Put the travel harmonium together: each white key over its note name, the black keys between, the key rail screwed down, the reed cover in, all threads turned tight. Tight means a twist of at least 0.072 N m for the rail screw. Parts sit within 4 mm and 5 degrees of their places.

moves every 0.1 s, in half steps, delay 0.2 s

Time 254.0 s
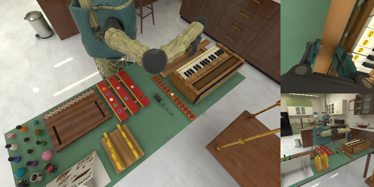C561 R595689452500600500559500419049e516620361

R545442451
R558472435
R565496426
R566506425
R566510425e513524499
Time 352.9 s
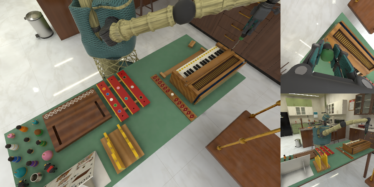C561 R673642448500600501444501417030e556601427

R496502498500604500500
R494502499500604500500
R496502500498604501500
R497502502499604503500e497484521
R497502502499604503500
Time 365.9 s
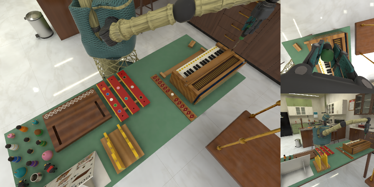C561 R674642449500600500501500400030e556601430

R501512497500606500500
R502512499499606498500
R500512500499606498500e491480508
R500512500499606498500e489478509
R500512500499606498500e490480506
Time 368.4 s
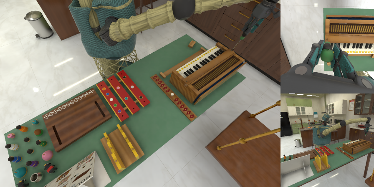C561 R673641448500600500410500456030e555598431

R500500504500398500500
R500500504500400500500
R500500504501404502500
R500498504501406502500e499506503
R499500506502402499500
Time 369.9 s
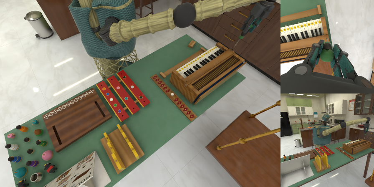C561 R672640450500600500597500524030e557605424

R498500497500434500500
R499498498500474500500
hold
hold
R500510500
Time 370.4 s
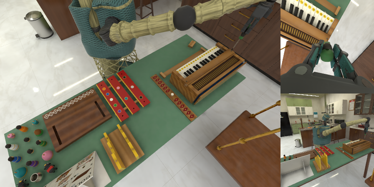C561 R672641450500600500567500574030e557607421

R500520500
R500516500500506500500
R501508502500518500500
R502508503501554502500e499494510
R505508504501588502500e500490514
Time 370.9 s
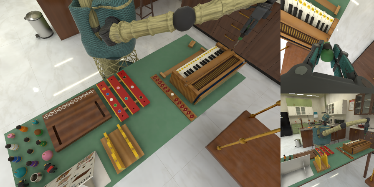C561 R671642449501600500570500571030e557607420

R506508506500602500500
R505506504500606500500
R506506501500606500500
R506506501500606500500
R506506501500606500500
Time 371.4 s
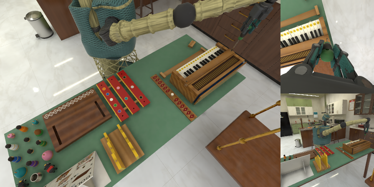C561 R672643450500600500600500495030e557605424

R506506501499606498500
R506506499501606497500
R505506497502606499500e496488509
R505506497500606500500
R503506498497606499500
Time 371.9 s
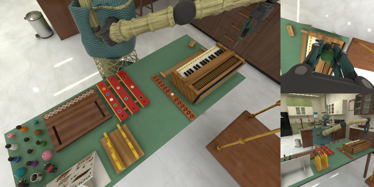C561 R673643449499600500549501413030e557604427

R502506499499606498500
R501506494499606498500
R502506496499606498500
R501506497499606498500
R499506498499606498500
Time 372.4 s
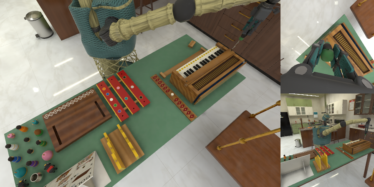C561 R674643448499600501453500412030e556601430

R499506498499606498500e491480508
R499506498499606498500
R498506501497606499500
R498506501497606499500
R498506501499606498500
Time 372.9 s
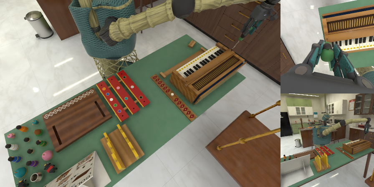C561 R673643448499600501400499492030e554597432

R498506501499606498500e491478515
R498506501499604498500
R500506500497570499500
R500506500497528499500
R502506499
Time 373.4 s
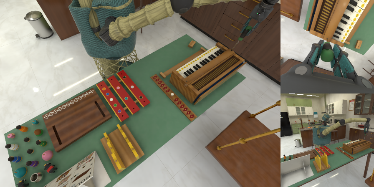C561 R672643448500600501436499577030e552592435

hold
hold
R502500499
R502492499498496501500e501506497
R502490499499464498500e505510482
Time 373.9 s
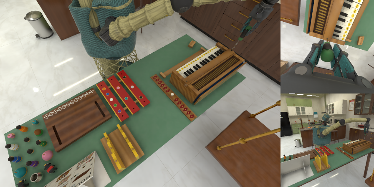C561 R672643448500600501441499580030e552592436

R503492498499426498500
R503496498500404500500
R504500500500398500500
R503502501500398500500
R503498501500400500500
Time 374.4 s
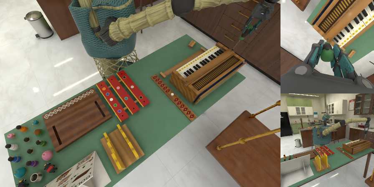C561 R673641448500600500406500535030e554595433

R504498502500400500500
R505500504500398500500
R502500503502398499500
R502498503502400499500
R502500503500400500500
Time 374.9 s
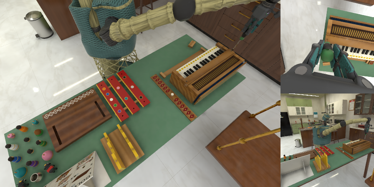C561 R674641448500600500418500443030e556599430

R501500506500400500500e504508500
R499498506500402500500
R498498504500404500500e500500500
R499500503500402500500
R499500506500398500500
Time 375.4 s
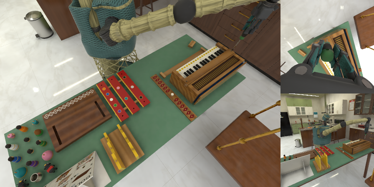C561 R674641449500600500499500400030e557602429

R496500505500396500500
R495500503500394500500
R496498505500394500500
R497498502501394502500
R496498500501394502500
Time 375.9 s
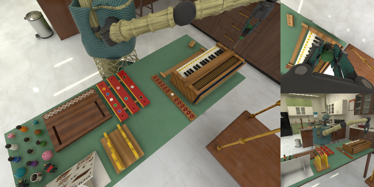C561 R673642450500600500583500444030e557604426

R494500499502396499500e497502488
R494500499500398500500
R496498500500398500500
R498500501500400500500
R496500498500426500500
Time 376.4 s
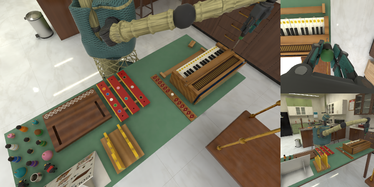C561 R672641450500600500592500539030e557606423

R496498498500466500500
hold
hold
hold
R497498499
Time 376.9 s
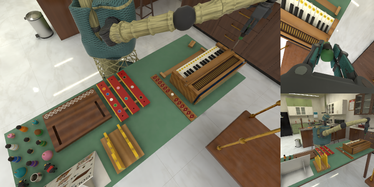C561 R672641449500600500567500574030e557607421

hold
R497502499
R498506501
R500508500
R500508500
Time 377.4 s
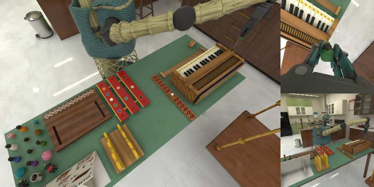C561 R671642449500600500567500574030e556607421

R500498500
hold
hold
hold
hold
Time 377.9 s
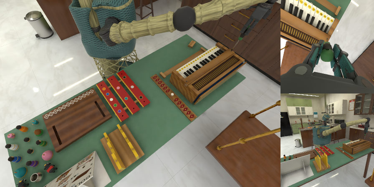C561 R672642449500600500567500574030e556607420

hold
R498500501498506501500
R498502501498518501500
R501502502500554500500
R502502503500588500500
R504502502498602501500
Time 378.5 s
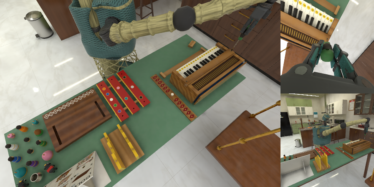C561 R671642449500600500572500570030e556607420

R504502502498604501500
R504502500498604501500
R504502500500604500500
R504502500500604500500
R504502500497604499500e497486514
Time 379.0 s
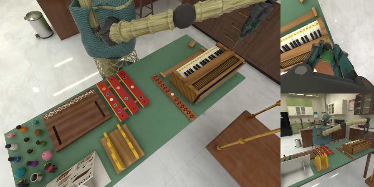C561 R672642450500600500599500485030e557606424

R504504500497606499500
R503504498497606499500
R502502496499604498500
R501502494499604498500
R502502496497604499500
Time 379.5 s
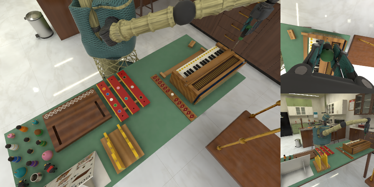C561 R673643449499600500540501408030e557603427

R502502496497604499500e494484513
R500502496497604499500
R498502497497606499500
R500502496497606499500
R498502497497604499500
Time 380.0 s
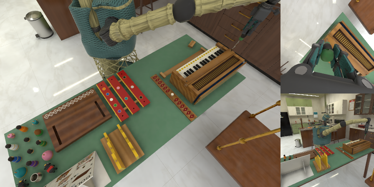C561 R673643448500600501445501417030e555600429

R496500498497604499500
R496500498497604499500
R497502499498604501500e493480519
R497500499497606499500
R497500502496606500500
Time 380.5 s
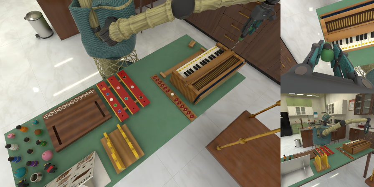C561 R672643447500600501400500501030e554596430

R498500501497602499500
R498500501497568499500
R500500500497526499500
hold
hold
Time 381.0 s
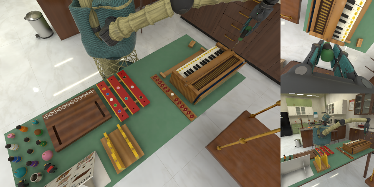C561 R671643448500600501438499579030e552592434

R499494498497500499500
R500488500497494499500e499504494
R502488499497458499500e502512485
R502494499500418500500e505516482
R503498498500402500500
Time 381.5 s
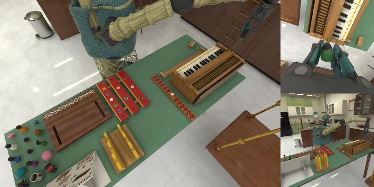C561 R672642448500600500439500579030e552592434

R504500500500398500500
R506500501500398500500
R504500502500398500500
R503500501500398500500
R503498501500400500500
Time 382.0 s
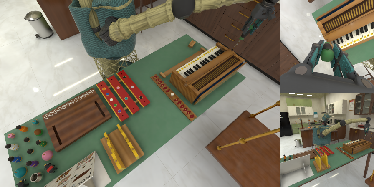C561 R673641447500600500400500502030e554597430

R502498503502400499500
R501500506502398499500
R501500506500398500500
R501500506500402500500e503504505
R500500504500404500500
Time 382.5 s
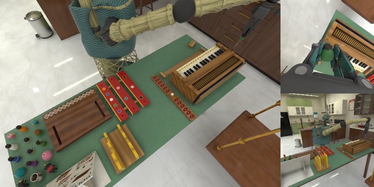C561 R673641448500600500442500419030e556601427

R499498506500404500500
R498498504500402500500
R498500504500398500500
R496500505500394500500e503506493
R495500503500394500500
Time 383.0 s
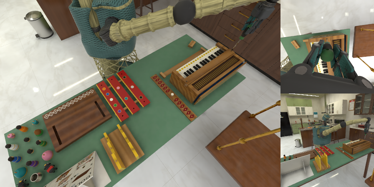C561 R674641449500600500531500405030e556603427

R497498502500394500500
R496498500500394500500
R496500500500394500500
R494500501500396500500
R496498500501398502500
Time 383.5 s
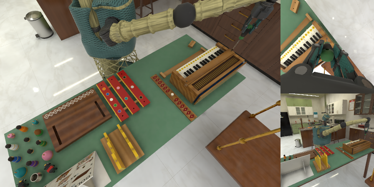C561 R673641450500600500597500476030e556605424

R496498498500400500500e503504493
R496500498500402500500
R496498498500432500500
hold
R501500502500496500500
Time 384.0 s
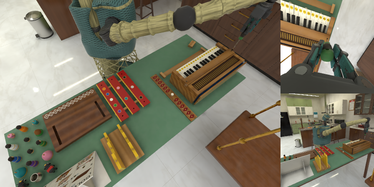C561 R671641449500600500575500566030e557607421

R499498503
hold
hold
R499498503
R500500504
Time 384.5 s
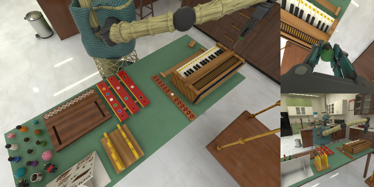C561 R671641449500600501567500574030e557608421

R500506504
R499514503
R500512500500506500500
R501506502500518500500e497494502
R502506503500552500500e495478515
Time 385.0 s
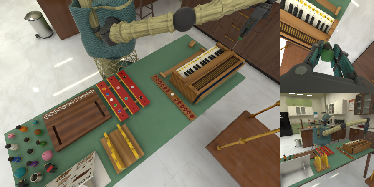C561 R671643450500600500567500574030e557608420

R503506505498588501500
R504504502498602501500
R506504501500604500500
R504504500500606500500
R504504500500606500500e500488514
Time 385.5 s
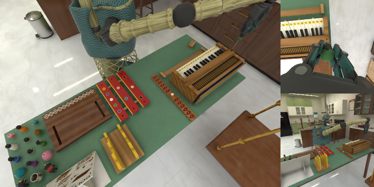C561 R672643450500600500599500516030e556605424

R504504500500604500500
R504504500498598501500
R503504498500594500500
R503504498500598500500
R502504499500602500500
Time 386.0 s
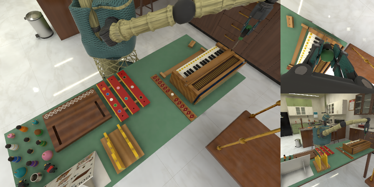C561 R673643450500600500569500427030e556602427

R502504499500604500500
R501504497501606502500
R501504497501606502500
R501504497500604500500
R499504498500604500500
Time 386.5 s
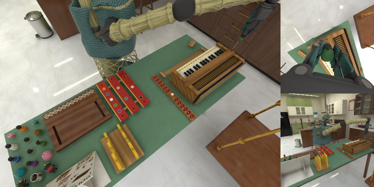C561 R674643449500600500478500403030e556600430

R499504498500606500500
R497504499500606500500
R497504499500604500500
R497504499500604500500e489482509
R497504499500606500500
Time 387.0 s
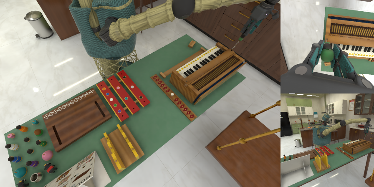C561 R673643448500600500406499466030e555597432

R496504500499606498500
R497504502499604498500
R497504502500604500500
R499504503498580501500
R499504503498538501500
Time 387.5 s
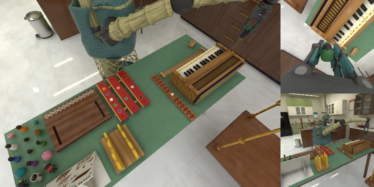C561 R672643448500600501421500561030e552592434

hold
hold
R500496500500500500500
R500490500500492500500
R502488499500456500500e505512485
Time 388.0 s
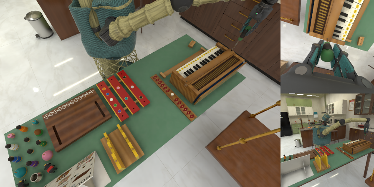C561 R672643448500600500440500580030e552591436

R502494496500418500500e508520479
R505500497500402500500
R506500501500398500500
R502498503500398500500
R503498501500400500500
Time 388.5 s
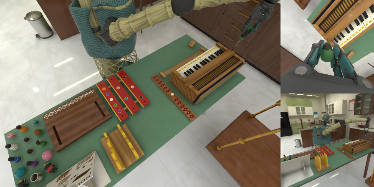C561 R673642448500600500405500531030e553594433

R503498501502400499500
R502500503502398499500
R502500503500398500500
R502500503500400500500
R503500505500400500500
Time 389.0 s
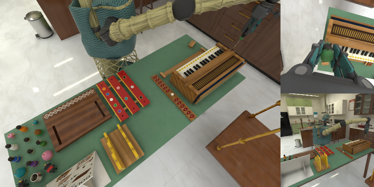C561 R673642448500600500421500439030e555599430

R500500504500398500500e503508498
R499500506500394500500
R499498506500396500500e500502500
R499498506500402500500
R499498506500404500500
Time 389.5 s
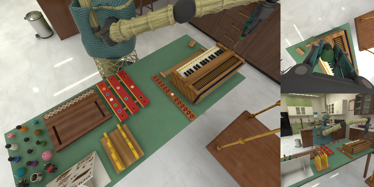C561 R674642449500600500507500400030e556602429

R497500502500402500500
R497500502502398499500
R495500503503394501500
R495498503500394500500
R496500500500396500500e497502492
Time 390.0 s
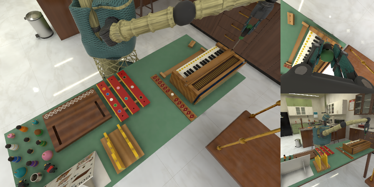C561 R673642450500600500585500448030e556603426

R496498500500396500500
R496498500500398500500
R494500499500398500500
R496500498500402500500
R497498499500434500500
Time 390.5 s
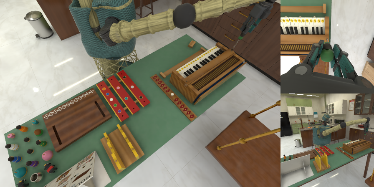C561 R672642450500600500590500543030e556605423

R498500501500474500500
R500500500
hold
hold
R500508500
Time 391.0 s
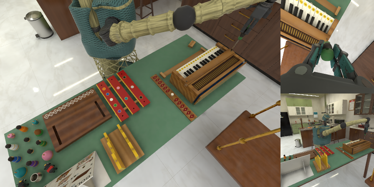C561 R672642450500600500567500575030e556607421

R500514500
R500514500501506502500
R503514501501518502500
R504514502499552503500
R505514504499584503500
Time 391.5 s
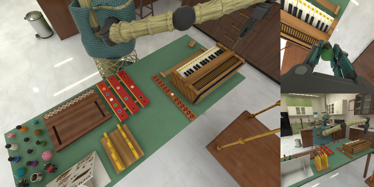C561 R671642450501600500569499572030e556607420

R505512504501600502500
R505512504501606502500
R506512501501608502500e499490513
R506512501501606502500e500488514
R506512501500592500500e499494510
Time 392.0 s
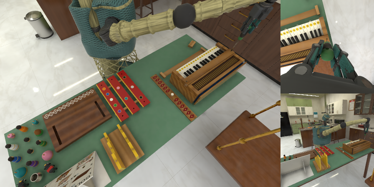C561 R672642450500600500600500497030e557606423

R504512500501572502500
R504510500501558502500
R503510501500552500500
R503510501500552500500
R503510501501554502500
